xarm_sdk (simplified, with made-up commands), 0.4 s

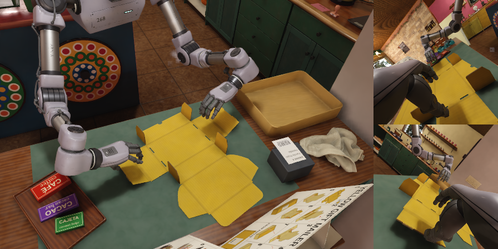R 527 -252 82, 2 37 -93, 5 93 37, 64, tips 15 8 124, 24 86 125, 5 89 125, -14 88 122, -36 83 111. L 534 132 107, 0 -37 -93, -1 93 -37, 70, tips 15 -3 126, 24 -87 125, 5 -90 125, -15 -90 122, -37 -92 108. Base. Camera 1093 -499 888, -51 47 -72, 63 77 5
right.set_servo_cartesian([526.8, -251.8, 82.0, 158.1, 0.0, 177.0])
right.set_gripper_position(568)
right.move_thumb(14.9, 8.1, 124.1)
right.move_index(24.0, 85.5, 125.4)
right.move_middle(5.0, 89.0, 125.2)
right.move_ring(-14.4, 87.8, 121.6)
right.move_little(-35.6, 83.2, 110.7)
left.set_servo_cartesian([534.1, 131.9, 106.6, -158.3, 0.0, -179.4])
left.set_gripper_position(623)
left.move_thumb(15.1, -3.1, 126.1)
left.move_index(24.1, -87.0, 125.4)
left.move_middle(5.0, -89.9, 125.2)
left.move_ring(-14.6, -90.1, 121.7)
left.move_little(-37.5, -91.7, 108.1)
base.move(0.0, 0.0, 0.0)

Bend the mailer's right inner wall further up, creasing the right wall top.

right.set_servo_cartesian([526.5, -260.1, 80.2, 158.1, 0.1, 177.2])
right.set_gripper_position(355)
right.move_thumb(14.9, 18.1, 124.1)
right.move_index(23.4, 73.9, 125.4)
right.move_middle(5.0, 72.6, 125.2)
right.move_ring(-13.8, 75.4, 121.7)
right.move_little(-34.6, 77.2, 109.7)
left.set_servo_cartesian([532.5, 50.0, 112.5, -157.8, 0.1, -180.1])
left.set_gripper_position(428)
left.move_thumb(15.1, -12.8, 124.8)
left.move_index(23.5, -75.0, 125.4)
left.move_middle(5.0, -75.3, 125.2)
left.move_ring(-13.0, -72.5, 121.7)
left.move_little(-33.8, -75.0, 109.5)
base.move(-0.1, 0.0, 0.0)
